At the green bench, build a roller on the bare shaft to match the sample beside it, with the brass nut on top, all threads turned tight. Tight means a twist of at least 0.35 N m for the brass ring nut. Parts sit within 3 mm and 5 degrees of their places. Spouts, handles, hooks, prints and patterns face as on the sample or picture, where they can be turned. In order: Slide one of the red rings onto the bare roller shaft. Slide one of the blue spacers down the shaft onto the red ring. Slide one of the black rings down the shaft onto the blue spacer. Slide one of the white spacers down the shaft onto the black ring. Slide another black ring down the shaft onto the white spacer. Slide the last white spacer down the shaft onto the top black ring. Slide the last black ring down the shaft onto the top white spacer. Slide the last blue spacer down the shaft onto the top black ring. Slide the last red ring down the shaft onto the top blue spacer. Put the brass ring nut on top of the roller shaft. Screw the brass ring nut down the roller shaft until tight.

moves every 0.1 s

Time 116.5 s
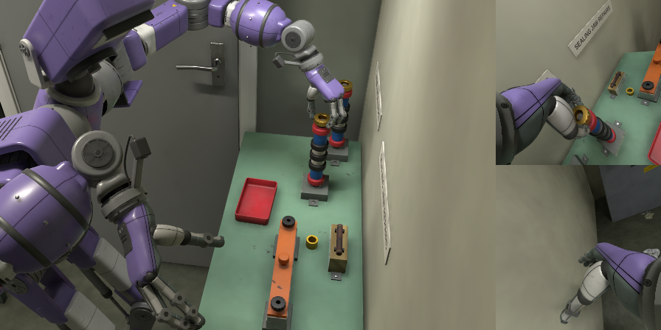C541 R485651363585552495479525406096t515488623i521606624m504606625r487607622e399647344 L549707536500600501429500570038t518480625i524427626m506427626r490459558e465652582

L501500500499514500500t499502500i500499500m500498500
L500500500500493501500t499502500i500498500m500497500
L499500500500473501500t499505500i500493500m500494500r500501502
L500500500500462500500t499504500i500495500r500501505
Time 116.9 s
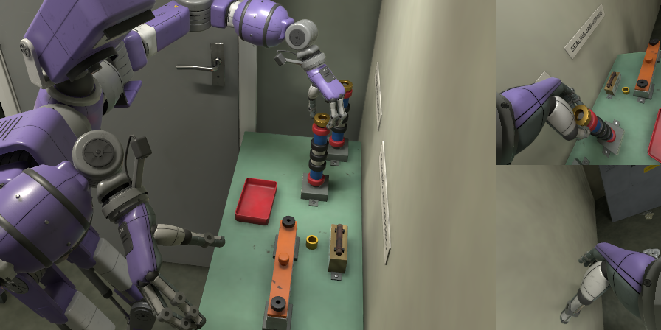C541 R486651364585552495479525406096t515488623i521606624m504606625r487607622e399647344 L549707536500600501424499565044t517483625i524424626m506424626r490459559e465652582

L500500500500461500500t499502500r500501506
L500500499500460500500t499500500r500500505
L500500500500458500500r500500503
L501500500500455500500
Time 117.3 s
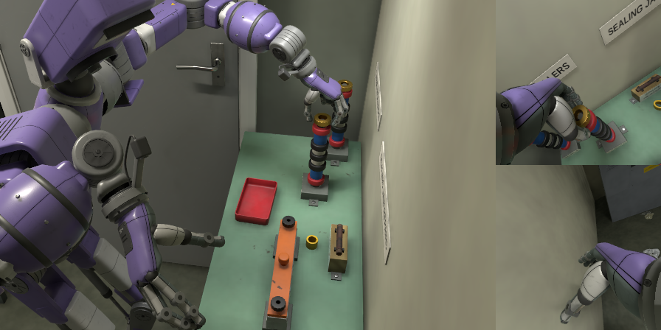C541 R486651364585552495479525406096t515488623i521606624m504606625r487607622e399647344 L549707536499600500401499510050t516486625i524421626m506420626r490460565e464651582

L501500500500452500500i499500500r500500501e521492484
L501500500500449500500
L501500500501446500500
L500501500501446501500e535496465
